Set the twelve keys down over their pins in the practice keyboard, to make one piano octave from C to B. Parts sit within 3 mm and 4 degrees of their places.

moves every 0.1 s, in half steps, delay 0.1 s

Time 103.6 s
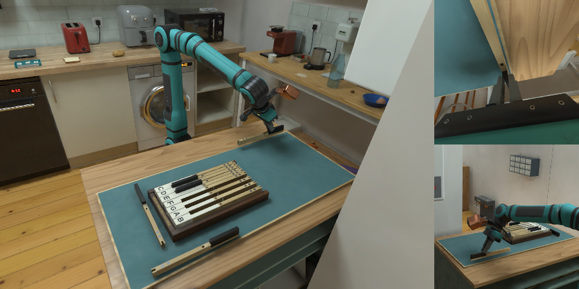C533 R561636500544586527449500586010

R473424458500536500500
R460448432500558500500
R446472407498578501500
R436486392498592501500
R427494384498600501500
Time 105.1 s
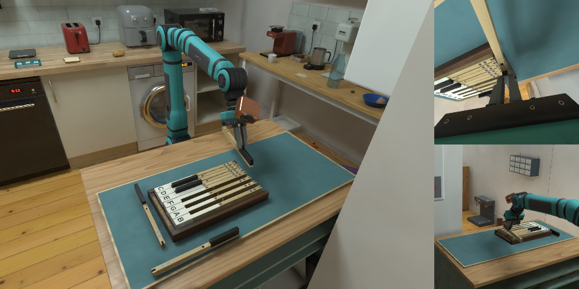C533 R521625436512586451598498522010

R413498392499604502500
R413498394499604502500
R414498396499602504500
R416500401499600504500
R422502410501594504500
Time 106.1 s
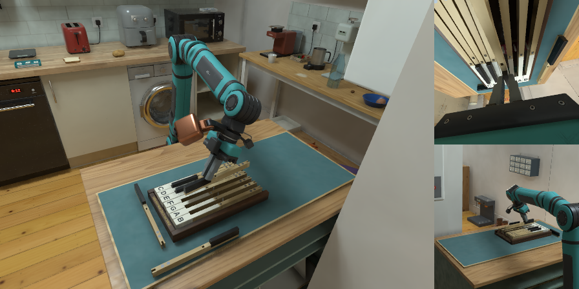C533 R492628400457586472555500417010

hold
R498504501
R501500502
hold
hold
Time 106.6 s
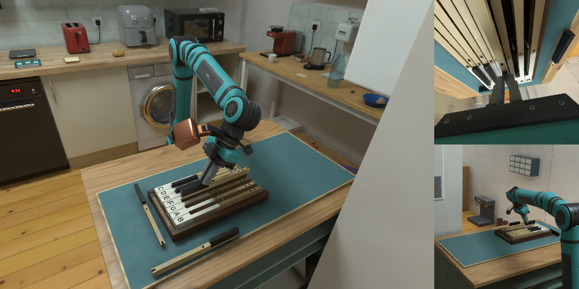C533 R492630400456586473553500415010

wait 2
R498500501
R498502501
R498506501
R501508502
R501510502
R501512502
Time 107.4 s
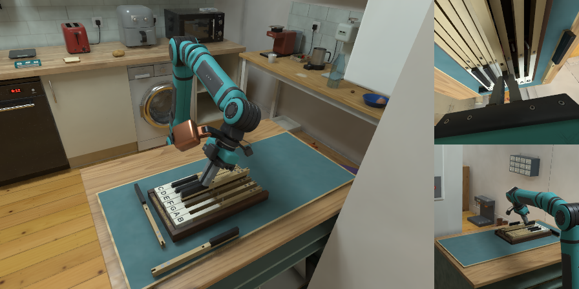C533 R492632399456586473553500415010

R499512502
R499512502
R499514502
R499514502
R499514502
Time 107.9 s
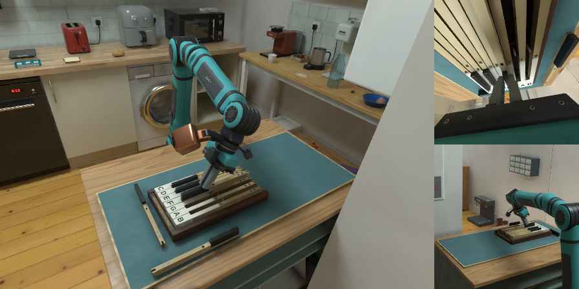C533 R492635399456586473553500415010

R499512502
R500508500
R500504500
hold
hold
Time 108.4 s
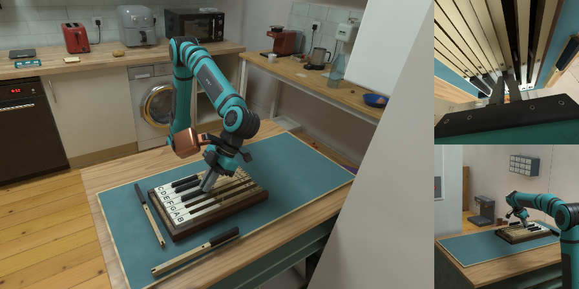C533 R492637399456586473553500415010

R499498502
hold
R499498502500502500510
R499498502500502500509
hold
hold
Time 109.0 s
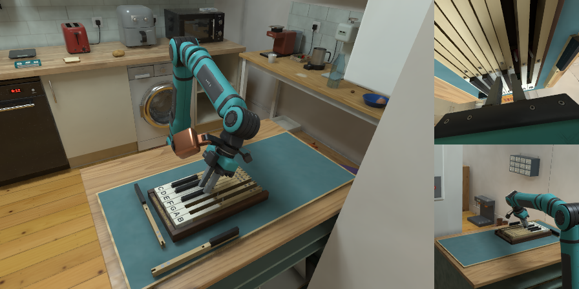C533 R492637399456586473552500415019

R499496502
R496480501498496501500
R490460501498492501500
R474452497498476501500
R453458495500458500500
R429474493500436500500
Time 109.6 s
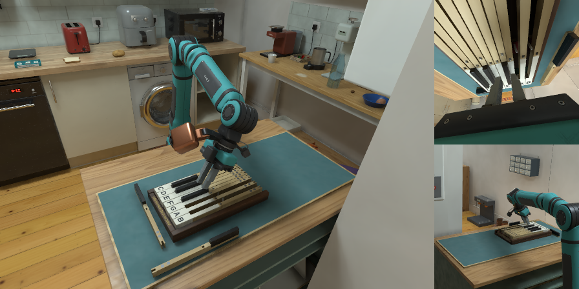C533 R489631399459586468562500421019

R412486492498422501500
R406492492496414501500
R406496492496412501500
R410496492496414501500
R415498493496418501500
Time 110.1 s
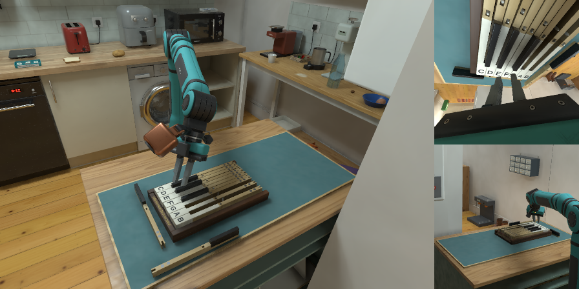C533 R470630396483585451595500469019

R418496496496422499500
R420500498496424499500
R422500497496426499500
R425508499496428499500
R427522500498430499500
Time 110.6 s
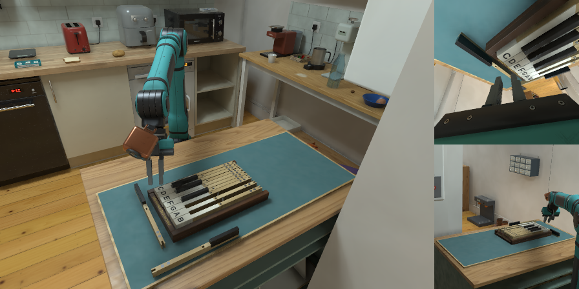C533 R454631395512584448597500523019

R440534503498442499500
R457544502498460501500
R478542502498478501500
R490534503500490500500
R499520504
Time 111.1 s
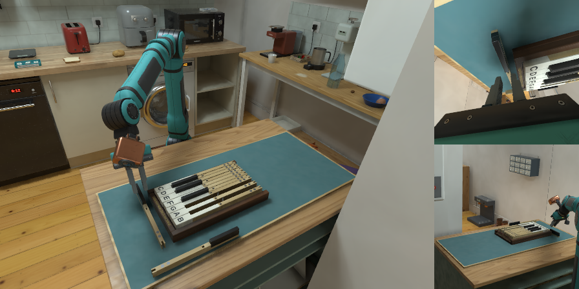C533 R445639395527584452587500550019

hold
hold
R501498502
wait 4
R503496503
R505496503
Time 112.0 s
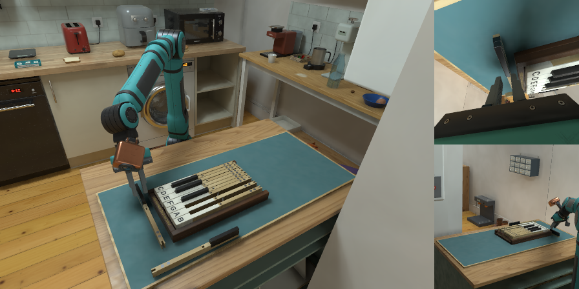C533 R445640395527584453587500550019

hold
hold
hold
R501508504
R501518504
R501522504
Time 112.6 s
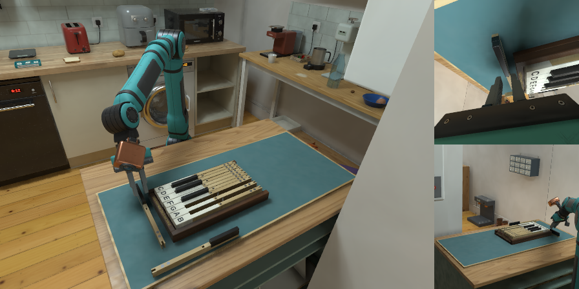C533 R446641395527584453587500550019

R501518502
hold
hold
hold
hold
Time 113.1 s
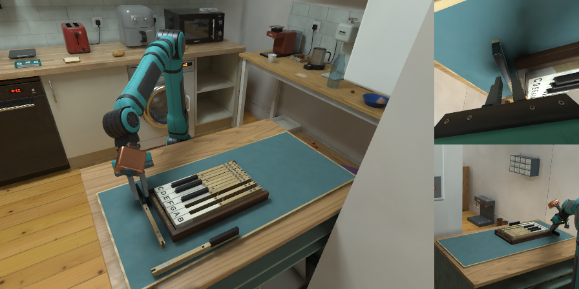C533 R446644395527584453587500550019

R503498503500500500481
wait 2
R501498502
R501484502
R501460502
R503430503500498500500
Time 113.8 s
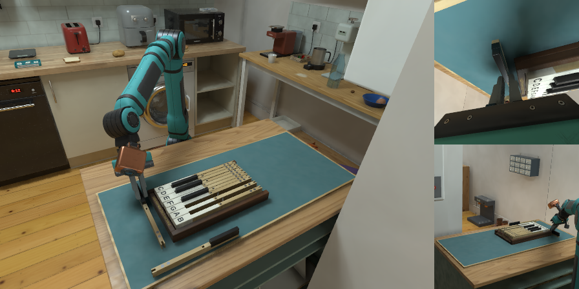C533 R446643395527584453587500550010

R509408502498494501500
R523406500498482501500
R543422498498464501500
R566446498500444500500
R587470498499426498500
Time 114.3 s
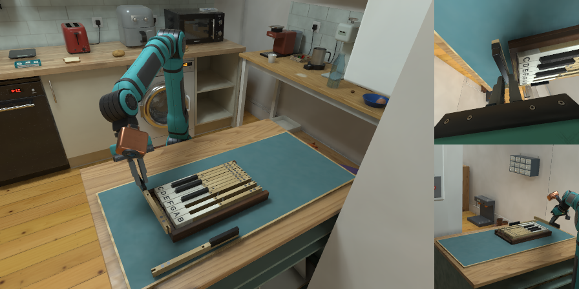C533 R450627395532584456580501560010

R601486496499412498500
R610494498501404498500
R612496497501400498500
R610498500501400498500
R608498500501400498500
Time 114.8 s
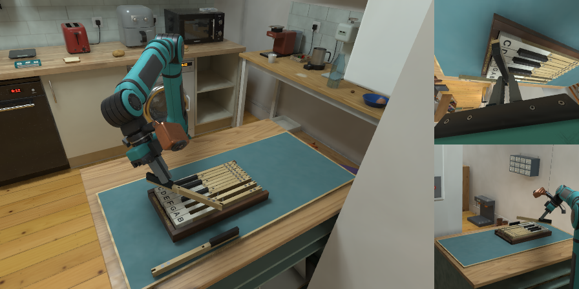C533 R471625394551584484528501596010

R604498499501402498500
R596502500501408498500
R583506499501420498500
R567514502502436499500
R548520501502452499500
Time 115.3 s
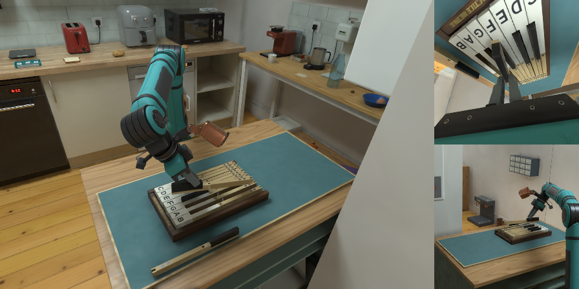C533 R490626394551584519463501593010

R532522501502468499500
R515518502
R507510502
hold
hold
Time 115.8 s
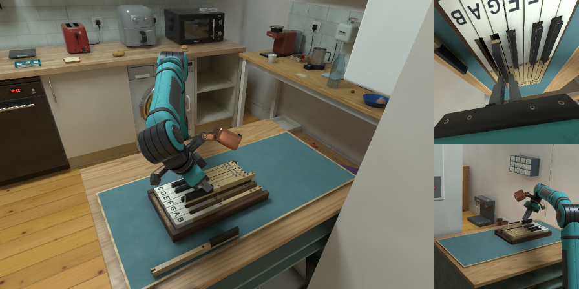C533 R495630394546584529447500585010

hold
R501500502
R501502502498500499500
R501506502
R501508504
R501512504
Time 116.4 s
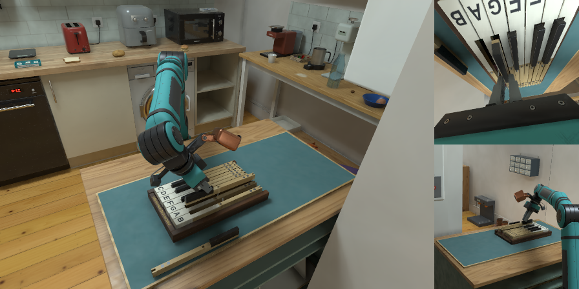C533 R495631394547584528447501585010

R501512504
R501512502
R502512501
R502512501
R501512502
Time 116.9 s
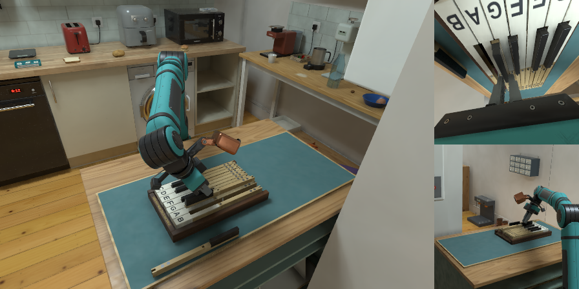C533 R495634394547584528447501585010

R501512502
R501512502
R501512504
R501508504
hold
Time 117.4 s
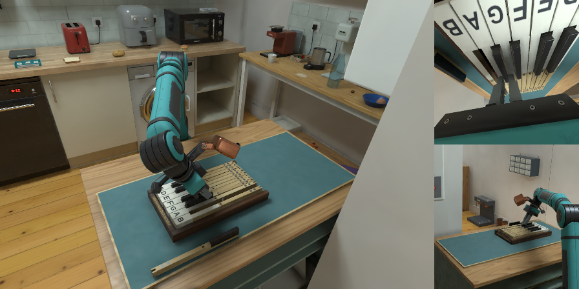C533 R495637394547584528447501585010

hold
hold
R501498502498498501510
R501498502498498501509
hold
hold
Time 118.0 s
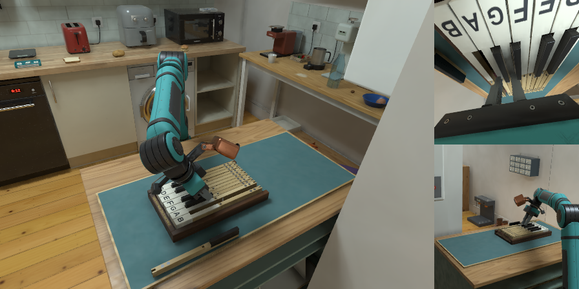C533 R495637394547584528447502585019

R502488501
R502472499
R504458486500502500500
R507456467502502499500
R512466440
R517478414503502497500
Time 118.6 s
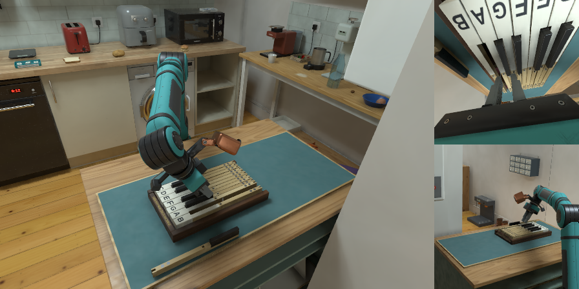C533 R496631389547584528447501585019

R520490396503502495500
R522500388505502495500
R521514392505502495500
R519528407
R515538429
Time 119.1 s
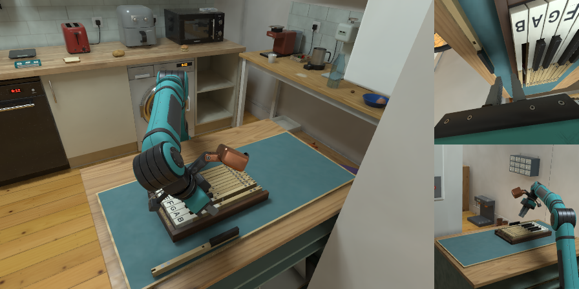C533 R500631369549582530448500586019

R511542457499502498500
R504538478
R502530493
R499520498
hold
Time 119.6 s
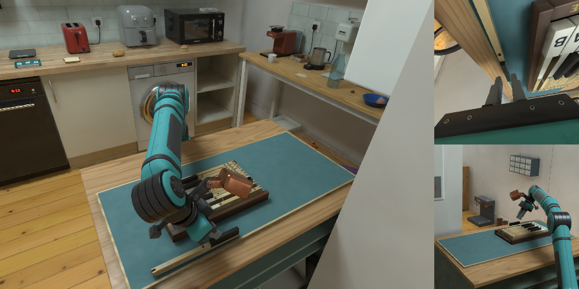C533 R502639361551581530449500586019

hold
hold
hold
R503508503500500500505
R503518503
R503522503
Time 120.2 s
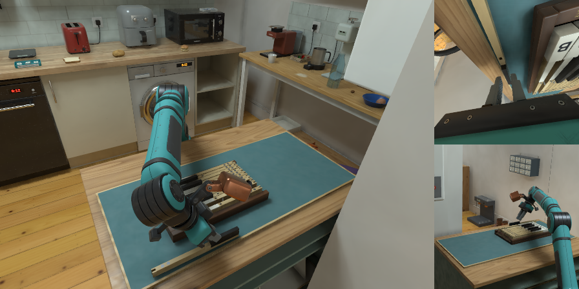C533 R502641361551581530449500586024

R501516502
R501508502
hold
hold
hold
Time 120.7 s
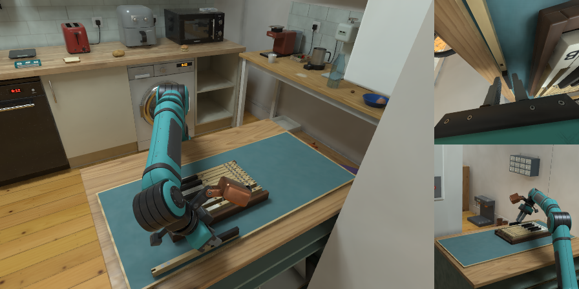C533 R502644361551581530449500586024

hold
R501496504500500500476
hold
hold
hold
R501484502
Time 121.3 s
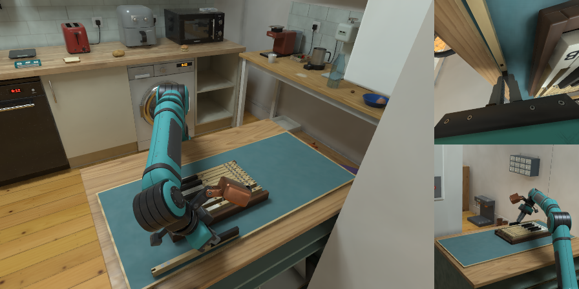C533 R502644361551581530449500586010

R501458502
R501428504500502500500
R501406504500508500500
R504406507500520500500
R505422511500538500500
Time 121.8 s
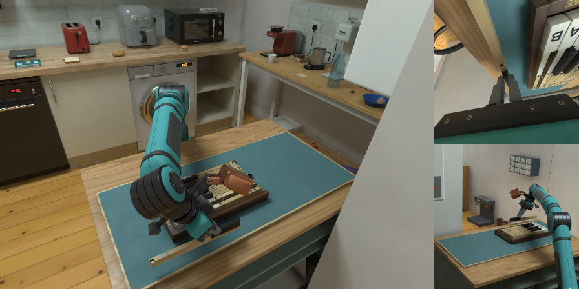C533 R502631361552581528453500588010

R509448516500558500500
R508470521498576501500
R509486523498590501500
R507492523496598501500
R505496524496602501500
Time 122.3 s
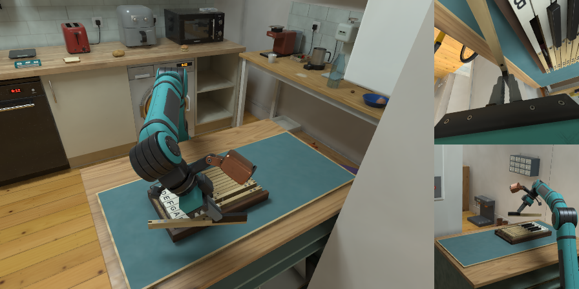C533 R503625364559581499503499600010

R503498524496602501500
R501498525498602501500
R497498526498602501500
R495496526498602501500
R496496528497598503500
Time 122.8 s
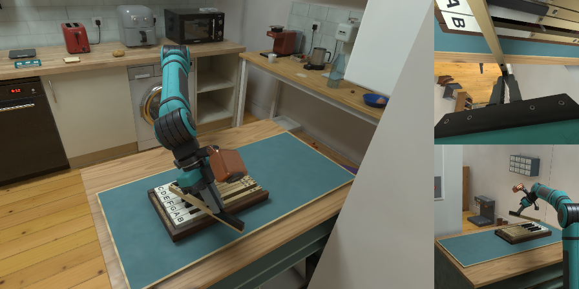C533 R503625369543581460569498572010

R496496528497594503500
R496496528499590502500
R494498529499588502500
R492496531499588502500
R493498533499588502500
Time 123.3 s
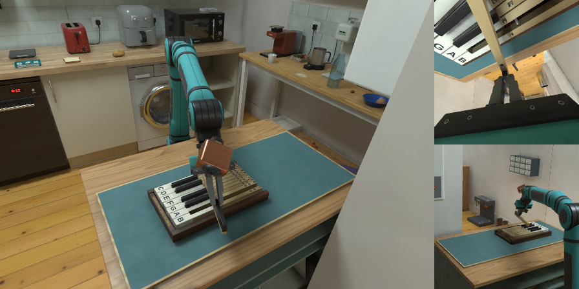C533 R502625374509581442599499515010

R492496536499592502500
R492496538501596502500
R491498540501598502500
R492498544501598502500
R494500543501592502500
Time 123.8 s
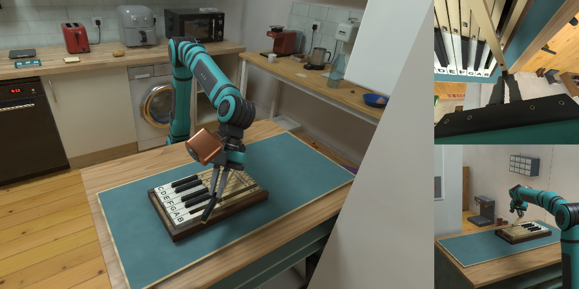C533 R500625382472581449587499450010

R495506539501584502500
R497512532501568502500
R496524524502550501500
R499522517502532501500
R499520511
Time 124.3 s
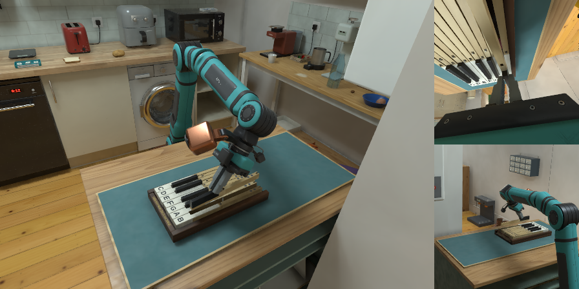C533 R499628388451581467555499416010

hold
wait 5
R498498501
hold
hold
R499498502
